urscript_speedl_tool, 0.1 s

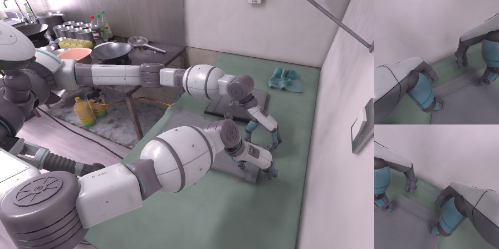R 214 649 447, 10 98 18, 93 -3 -36, 61, tips 21 18 153, 30 98 155, 5 99 155. L 264 652 564, -7 98 -20, -89 2 45, 61, tips 21 -17 153, 29 -98 154, 6 -99 154. Base. Camera 697, -4 68 73, 100 5 0

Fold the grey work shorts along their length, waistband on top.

speedl(in_tool([-0.003, 0.000, 0.010, 0.00, 0.00, 0.00]), a=5) # right
rq_move(124) # right
set_thumb([0.000, 0.000, 0.000]) # right
set_index([0.000, 0.000, 0.000]) # right
set_middle([0.000, 0.000, 0.000]) # right
speedl(in_tool([-0.003, 0.007, 0.005, 0.00, 0.00, 0.00]), a=5) # left
rq_move(123) # left
set_thumb([0.000, 0.000, 0.000]) # left
set_index([0.000, 0.000, 0.000]) # left
set_middle([0.000, 0.000, 0.000]) # left
set_base([0.000, 0.000, 0.00])
